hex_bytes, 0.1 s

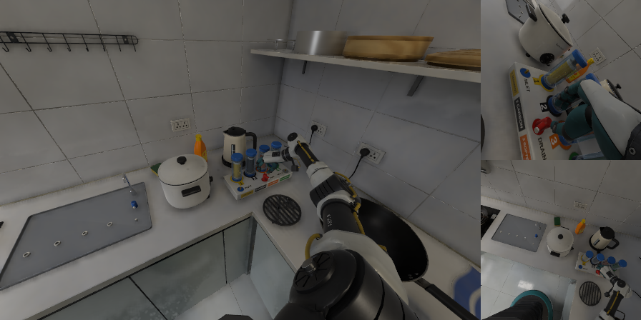R 137 551 682, -22 95 23, -95 -27 18, 29, tips 14 25 125, 24 68 125, 6 69 126, -10 40 66, -21 39 60. Base. Head -45 34. Camera 1465, 1 58 81, 100 -2 0

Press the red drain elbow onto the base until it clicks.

8028058047E780E825B27800800800800800800800800800800800800800800800800800800800800
